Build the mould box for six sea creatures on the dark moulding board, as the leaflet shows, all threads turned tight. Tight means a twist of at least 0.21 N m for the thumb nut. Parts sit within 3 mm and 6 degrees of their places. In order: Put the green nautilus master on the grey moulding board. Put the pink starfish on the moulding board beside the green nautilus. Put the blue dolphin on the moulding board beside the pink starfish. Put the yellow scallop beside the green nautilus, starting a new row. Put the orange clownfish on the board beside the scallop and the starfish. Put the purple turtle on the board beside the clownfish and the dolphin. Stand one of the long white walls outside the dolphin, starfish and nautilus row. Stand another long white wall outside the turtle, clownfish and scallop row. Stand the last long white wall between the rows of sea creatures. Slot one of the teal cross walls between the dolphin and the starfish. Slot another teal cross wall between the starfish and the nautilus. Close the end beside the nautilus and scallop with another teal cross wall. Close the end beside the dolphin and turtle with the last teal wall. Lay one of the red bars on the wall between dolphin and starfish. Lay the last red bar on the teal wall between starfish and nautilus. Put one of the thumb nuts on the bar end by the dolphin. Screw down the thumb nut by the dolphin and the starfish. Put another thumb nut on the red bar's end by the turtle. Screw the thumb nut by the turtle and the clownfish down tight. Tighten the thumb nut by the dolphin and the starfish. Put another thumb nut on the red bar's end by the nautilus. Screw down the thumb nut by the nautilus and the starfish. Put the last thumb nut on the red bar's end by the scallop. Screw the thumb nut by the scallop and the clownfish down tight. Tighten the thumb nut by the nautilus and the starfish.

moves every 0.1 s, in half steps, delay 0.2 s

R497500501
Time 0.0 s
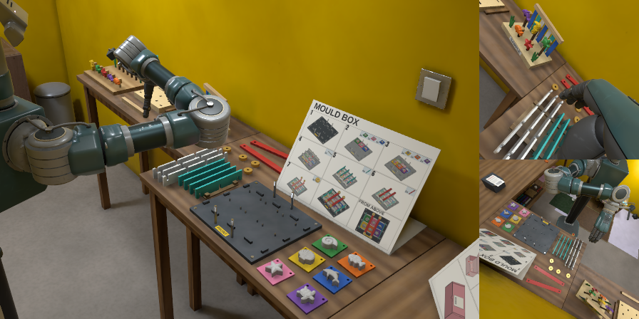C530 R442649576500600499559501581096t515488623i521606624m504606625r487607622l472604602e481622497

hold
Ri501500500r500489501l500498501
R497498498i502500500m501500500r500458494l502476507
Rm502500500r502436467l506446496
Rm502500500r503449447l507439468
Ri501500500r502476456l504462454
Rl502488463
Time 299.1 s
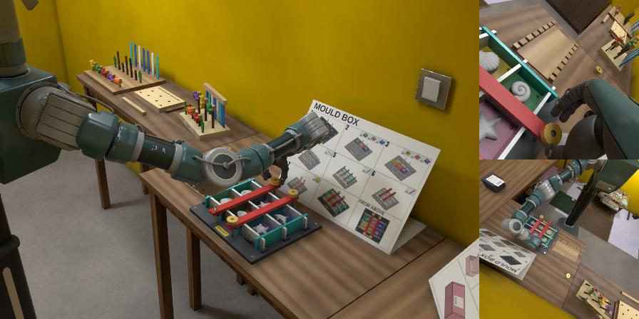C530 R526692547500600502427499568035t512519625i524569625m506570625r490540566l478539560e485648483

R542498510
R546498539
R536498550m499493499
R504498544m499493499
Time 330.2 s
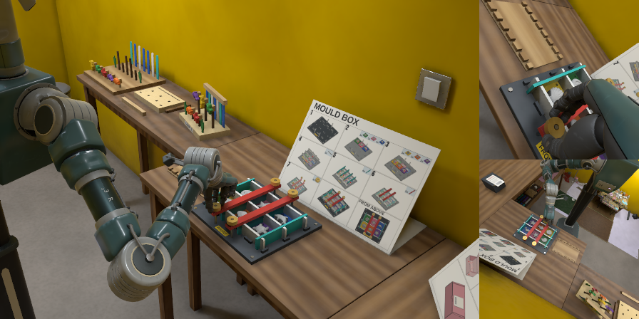C530 R486692514501600501536499593026t520527624i525567625m505570625r490543556l478542551e453658414

Ri499501500r500499504l501499503
Rl501498503
Rr500500502l501499503
Rr500500502
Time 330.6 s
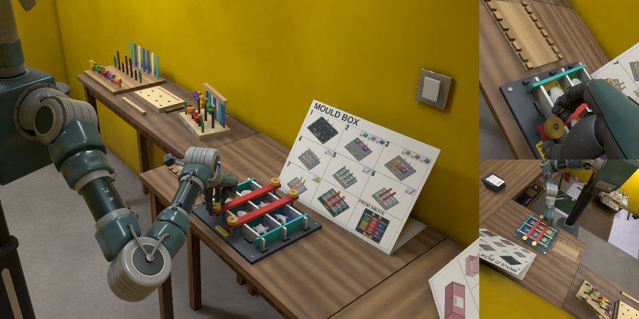C530 R486692514501600501536499593036t516521625i524573625m506572625r490541562l479539556e453658414

Rr500500502
Rr500500502l500500501
R497498501
hold
R497500501r500499501
R496500502l500501501
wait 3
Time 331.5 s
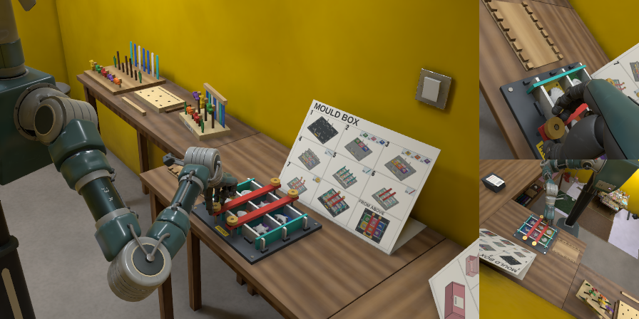C530 R485692514501600501536499593036t516521625i524573625m506572625r490540566l479539559e453658414

R502478501500498500500t499501500i500501501
R509458508500490500500t500505499i500499500m500498499r500500499l501500499
R537460531500468500500t500501500i500499500m500499500r500501500l501500500
R564478555500446500500i500498500
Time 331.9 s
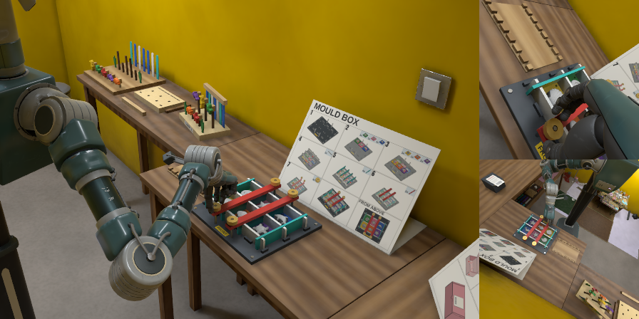C530 R486690515501600501535499594036t515522625i524573625m506572625r490540566l478539560e454658414

R577490561500440500500
R573496556500444500500e581448566
R565500550500448500500e558484577
R565500550503448499500
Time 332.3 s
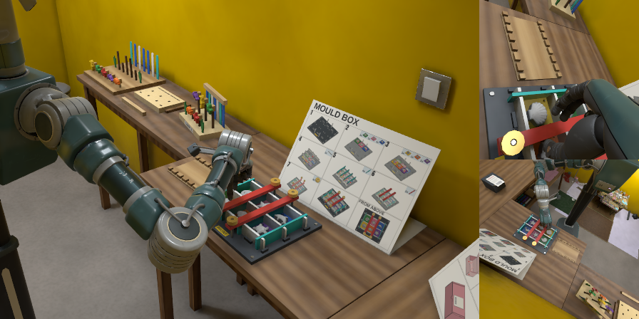C530 R498686524501600500503500600034t515523624i524572625m506571625r490541566l479539560e470647422

R564500555503444499500
R568500557501442498500
R571498559501440498500
R573498560501440498500
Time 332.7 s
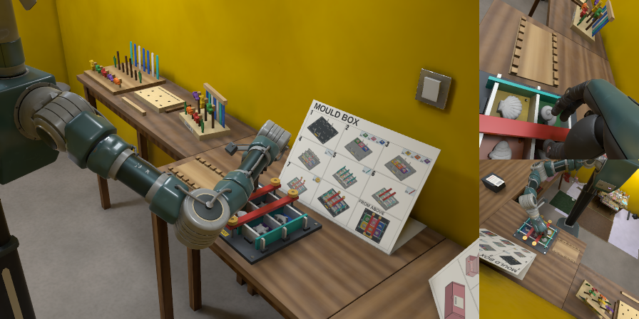C530 R510686532500600501471499596033t515523625i524571625m506571625r490541566l479539560e480649440

R566498553501446498500
R554500542499456497500
R530502523499472497500
R511504508
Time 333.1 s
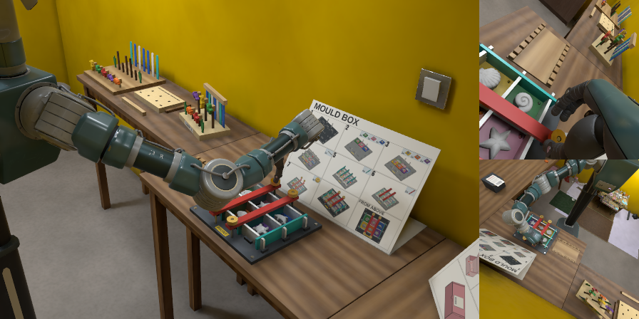C530 R526686545500600502433498574033t515523625i524571625m506571625r490541566l479539560e486648470

R501504498
R499500497500500500500
hold
hold
